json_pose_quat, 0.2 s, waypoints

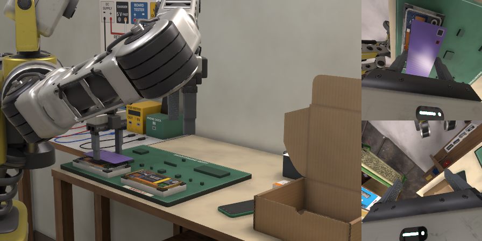R 300 -190 288, 0 0 -100, 0 100 0, 110. L 239 448 59, 1 0 -100, 85 53 0, 69. Base. Camera 50 -1222 521, 23 95 -21, 97 -23 0
{"right": {"position": [0.300, -0.190, 0.288], "rotation": [0.000, 0.000, -1.000, 0.000], "gripper": 0.110}, "left": {"position": [0.239, 0.448, 0.059], "rotation": [0.003, 0.487, 0.873, -0.001], "gripper": 0.069}, "base": [0.000, 0.000, 0.000]}

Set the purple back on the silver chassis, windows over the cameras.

{"left": {"position": [0.235, 0.450, 0.055], "rotation": [0.001, 0.487, 0.874, -0.002], "gripper": 0.066}}
